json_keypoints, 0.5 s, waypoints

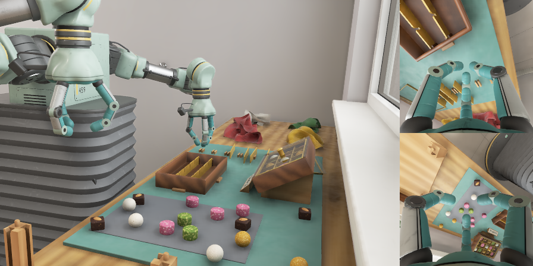R 318 -420 231, 0 1 -100, 0 100 1, 44, tips 0 -30 132, 26 15 132, -26 15 132. L 416 191 76, 7 -3 -100, -100 6 -7, 15, tips 0 15 147, 13 -8 147, -13 -8 147. Base. Camera 676 -999 384, -22 95 -22, 97 23 4
{"right": {"points": [317.2, -420.9, 350.5, 317.7, -451.9, 230.3, 317.7, -388.0, 230.8], "thumb": [0.0, -30.2, 132.5], "index": [25.8, 15.0, 132.3], "middle": [-25.8, 15.0, 132.3]}, "left": {"points": [407.5, 193.9, 195.8, 398.5, 191.6, 74.9, 433.0, 189.5, 77.3], "thumb": [0.0, 15.2, 147.0], "index": [13.4, -7.6, 146.8], "middle": [-13.2, -8.1, 146.7]}, "base": [0.0, 0.0, 0.000]}

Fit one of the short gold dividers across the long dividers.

{"right": {"points": [317.5, -420.8, 350.4, 318.0, -452.0, 230.1, 318.0, -387.7, 230.6], "thumb": [0.0, -30.5, 132.7], "index": [25.6, 14.9, 132.4], "middle": [-25.6, 14.9, 132.4]}, "left": {"points": [540.8, 271.2, 188.5, 540.4, 271.3, 67.2, 574.8, 270.7, 72.1], "thumb": [0.0, 15.0, 146.9], "index": [13.0, -8.3, 146.7], "middle": [-13.4, -8.0, 146.7]}, "base": [0.0, 0.2, 0.000]}
